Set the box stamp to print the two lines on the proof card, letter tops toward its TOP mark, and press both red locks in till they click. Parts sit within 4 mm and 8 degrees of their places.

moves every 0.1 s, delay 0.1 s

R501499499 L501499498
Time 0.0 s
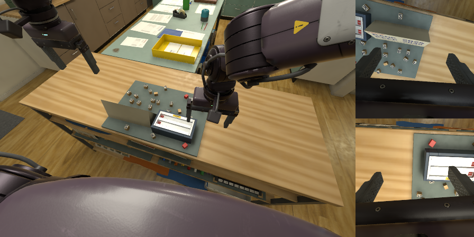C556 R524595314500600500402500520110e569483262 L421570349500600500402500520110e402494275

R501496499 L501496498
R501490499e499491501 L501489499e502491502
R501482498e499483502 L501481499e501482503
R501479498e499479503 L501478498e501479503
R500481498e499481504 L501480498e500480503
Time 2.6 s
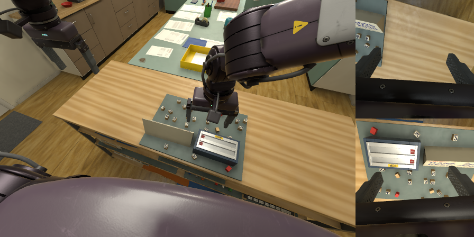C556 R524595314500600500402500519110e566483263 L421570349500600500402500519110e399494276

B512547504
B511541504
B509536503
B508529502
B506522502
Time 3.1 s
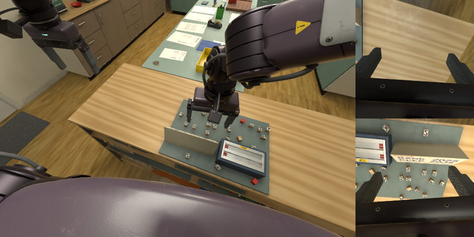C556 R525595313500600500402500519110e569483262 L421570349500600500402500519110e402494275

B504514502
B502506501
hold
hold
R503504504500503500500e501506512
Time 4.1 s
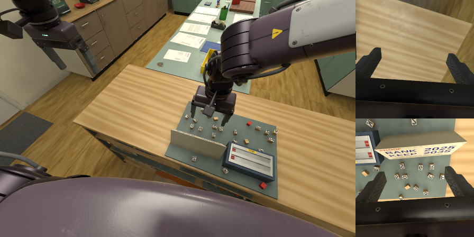C556 R528604323500600499407500537091e571490273 L421570349500600500402500519110e402494275

R517537536501522500460e504537536
R517538536501522500463e511545536
R517539535501522500500e512549533
R516539535501522500500e509552529
R515540535501521500500e505554525
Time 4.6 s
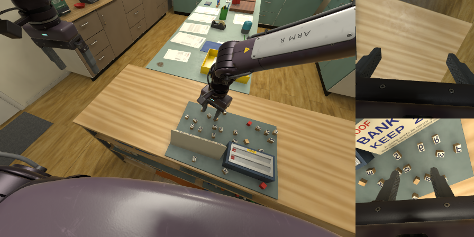C556 R538627346500600499434500575037e575517294 L421570349500600500402500519110e402494275

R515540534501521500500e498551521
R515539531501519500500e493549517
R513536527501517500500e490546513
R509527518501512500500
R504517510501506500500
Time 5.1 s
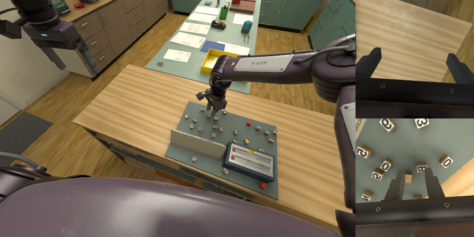C556 R545649363500600499465501593033e572541302 L420570349500600500402500519110e401494274

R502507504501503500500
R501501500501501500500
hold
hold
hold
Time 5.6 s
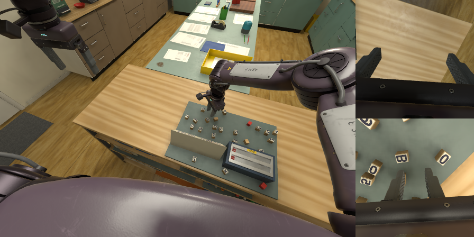C556 R546652365500600500468500595033e571543303 L421570349500600500402500519110e402494275

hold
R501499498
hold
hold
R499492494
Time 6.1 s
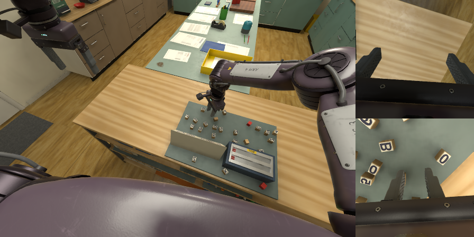C556 R546652365500600500468500595033e571543303 L421570349500600500402500519110e402494274

R497488488500499500500
R491491476500498500500
R486499465500497500500
R488505470500497500500
R493508482
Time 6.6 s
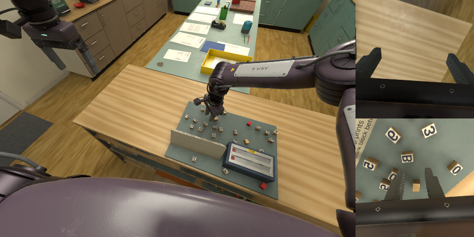C556 R541650353500600501464500593033e577538301 L421570349500600500402500519110e401494275

R497506491
hold
hold
hold
R501506499e498510502
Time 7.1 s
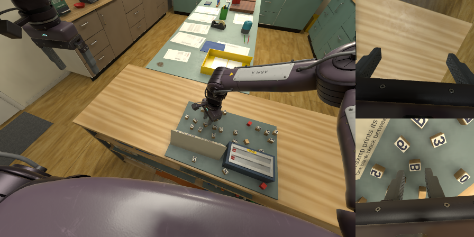C556 R540652351500600500464500593033e577538301 L421570349500600500402500519110e402494274

R501512500e498519503
R501514500
R501513499
R500510498
R501507498500500500479
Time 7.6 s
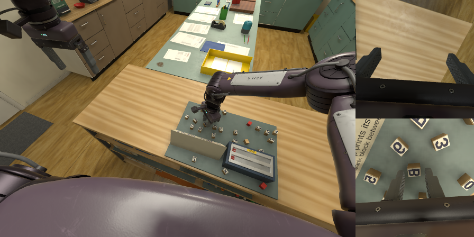C556 R540658351500600500464500593033e577545302 L421570349500600500402500519110e401494274

hold
hold
hold
hold
hold
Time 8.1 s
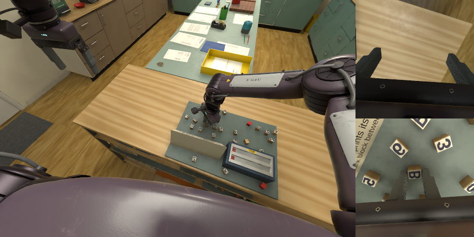C556 R540659351500600500464500593021e577545302 L421570349500600500402500519110e402494275

hold
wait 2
R502493497500503500500
R505485495500508500500
R513479489500521500500
R519479482500535500500
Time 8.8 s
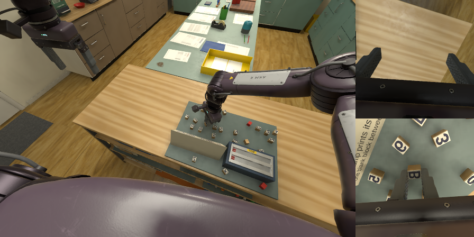C556 R542654349500600500480500598021e582543300 L421570349500600500402500519110e402494274

R524482478500543500500
R527487476500547500500
R527491475500549500500
R526492475499549500500
R526491476499549500500
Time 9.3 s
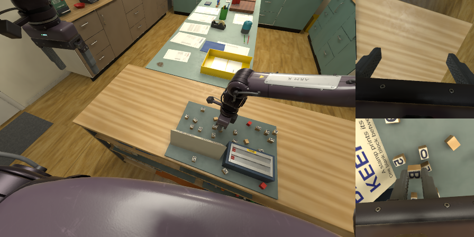C556 R556647337500600500564500577021e601543289 L420570349500600500402500519110e401494275

R527491475500550500500e528503476
R527492475500550500500e527502474
R527491475500550500500e526503472
R527492475500550500500e524504471
R527493475500550500500e521503471
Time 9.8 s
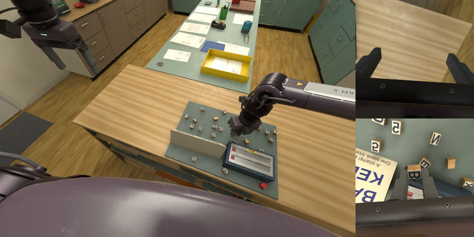C556 R570642324500600500600500492021e617545273 L420570349500600500402500519110e401494275

R526495475499550500500
R526497476499550500500
R526498476500550500500
R527498475500550500500
R527498475499550500500
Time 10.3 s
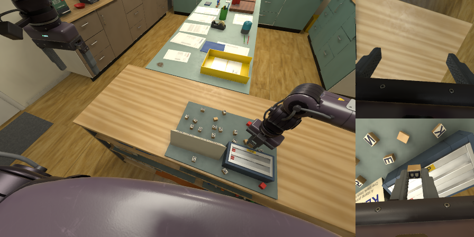C556 R585641310499600500550501414021e627549254 L420570349500600500402500519110e401494275

R526499475499549500500
R525499477500548499500
R523500478500544499500
R516503484500531500500
R509505491500518500500
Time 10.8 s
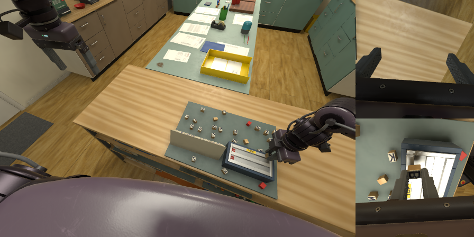C556 R597641299500600500471500404021e630551237 L420570349500600500402500519110e401494276

R504503496499509500500
R501501498
hold
hold
hold
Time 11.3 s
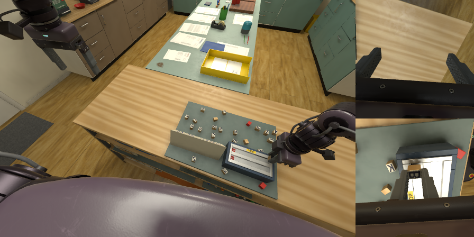C556 R599642298500600499463499407021e630551236 L420570349500600500402500519110e401494275

hold
R499499499
hold
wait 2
R498500499501500500500
R496501498
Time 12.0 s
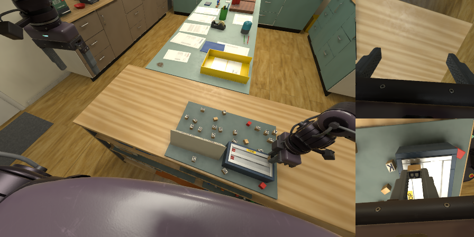C556 R598642298500600500463500407021e630551236 L420570349500600500402500519110e401494275

R496501497
R497501498
R499503499
R500504499
R500505499
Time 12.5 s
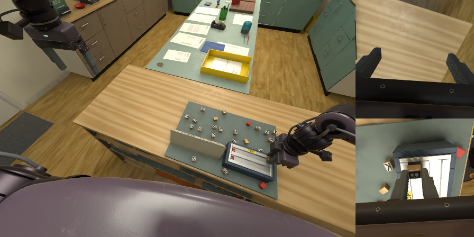C556 R597644298500600500463500407021e630552236 L420570349500600500402500519110e401494276

R500505499
R500505499
R502505499
R502503499
R502501498501501500510
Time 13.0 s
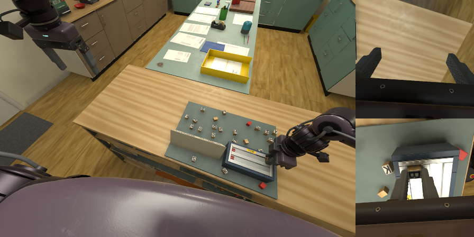C556 R598647297500600500463500407021e630552237 L420570349500600500402500519110e401494276

R501499498501500499506
R500499499500500499500
hold
hold
hold
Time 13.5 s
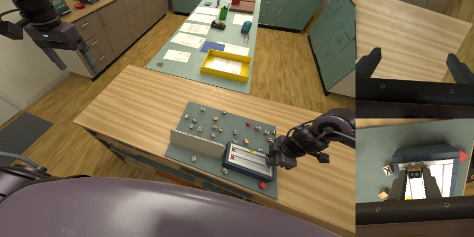C556 R598647297500600500463500407027e630552236 L420570349500600500402500519110e401494275

hold
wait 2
R500493499
R501485500
R505483505500501500500
R510486512500502500506e499493508 Le502501503
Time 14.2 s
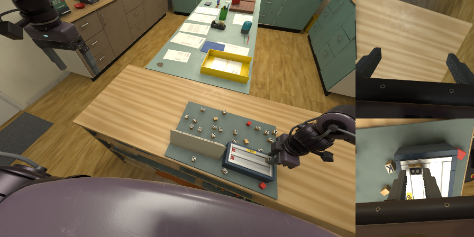C556 R599642298500600500462501407027e630551236 L420570349500600500402500519110e401494276

R519493525500504500500
R528501535500507500500
R532507539500508500500
R533509541500507500500
R533510541500507500500
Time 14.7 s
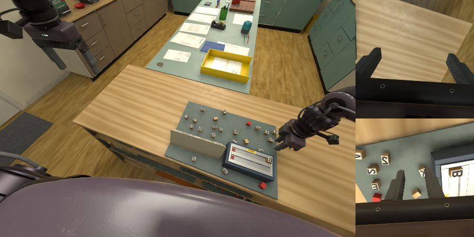C556 R614643317500600500452500412033e628550249 L420570349500600500402500519110e401494275

R532512540501507500500e488502539
R530514538501507499500e484504541
R527514534501506499500e481508538
R519513523501504499500e485509530
R510511512501503499500
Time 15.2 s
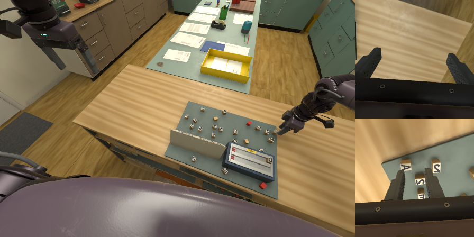C556 R630650336500600500442500419033e620552267 L420570349500600500402500519110e401494275

R504506503
R501500499500500500500
R499499498
hold
hold
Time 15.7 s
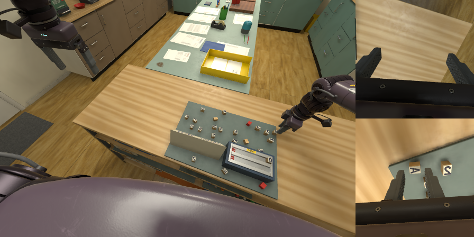C556 R631652338500600500441500419033e619553270 L420570349500600500402500519110e401494275

hold
R500505499
R500511498
R499513498
R499512499
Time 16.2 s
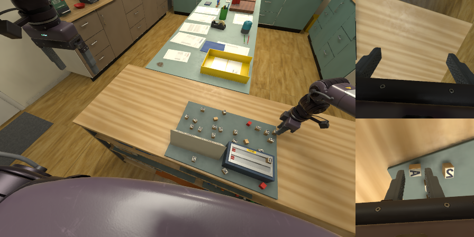C556 R631656337500600500441500419033e618555271 L420570349500600500402500519110e401494275

R499510499
R500506499500500500479
R499503498
hold
R500499499
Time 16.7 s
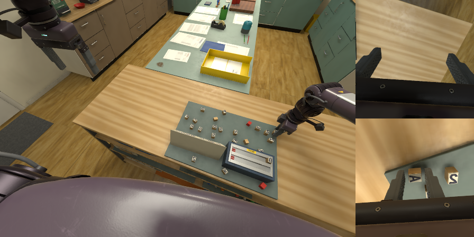C556 R631660337500600500441500419033e618557271 L420570349500600500402500519110e401494275

hold
hold
R499498498500499500500
R498493497500496500500
R496486494501490499500
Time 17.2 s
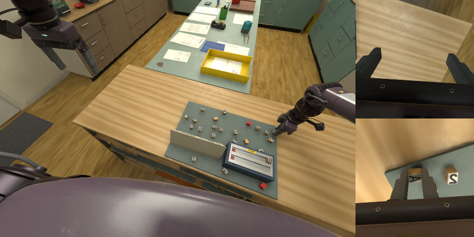C556 R630659337500600500443500418021e618557271 L420570349500600500402500519110e401494275

R490482489500476500500
R485480483500462500500
R482482481500455500500e509482485
R482485479500452500500
R481487479500450500500
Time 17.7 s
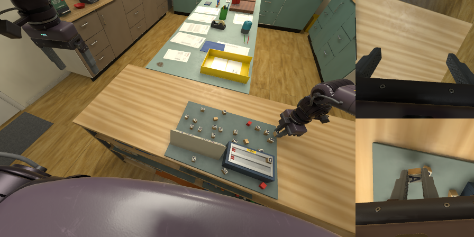C556 R624650330500600501500501400021e623550263 L420570349500600500402500519110e401494275

R481489479499450500500
R481490479499450500500
R481490479500450500500
R480489479500450500500e504492487
R481489479500449500500e503492488
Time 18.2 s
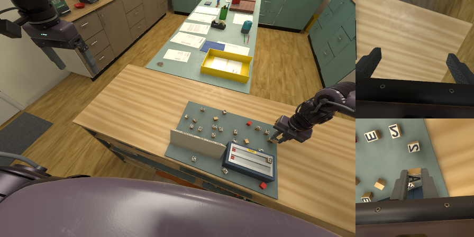C556 R612644318500600500588500452021e627544252 L420570349500600500402500519110e401494275

R481489479500449500500e502492489
R481490479499450500500
R481490479499450500500
R481491479499450500500
R481492479500449500500
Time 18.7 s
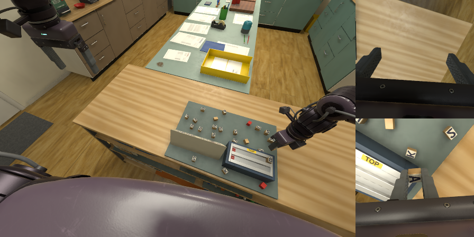C556 R603638308500600500593500537021e629541245 L420569349500600500402500519110e401494275

R481493480500451500500
R484498482500458500500e500498496
R488504486499466500500
R493511491499480501500
R496515496500493501500e500508504
